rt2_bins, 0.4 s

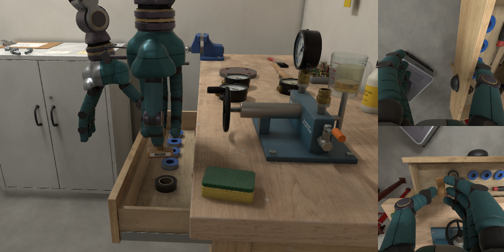R 595 -231 203, 1 0 -100, 71 70 1, 24, tips 0 -26 232, 37 20 234, 0 27 236, -37 20 234. L 681 102 84, 12 -11 -99, 69 -70 16, 202, tips 0 118 233, 37 -117 234, 0 -117 234, -37 -117 234. Camera 169 -800 515, 62 68 -39, 74 -67 1

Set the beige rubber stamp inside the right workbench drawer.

0 127 127 122 128 128 128 243 128 128 128 128 128 128 128 128 128 128 128 128 128 129 128 128 128 128 0 128 129 127 128 128 128 128 128 128 128 128 128
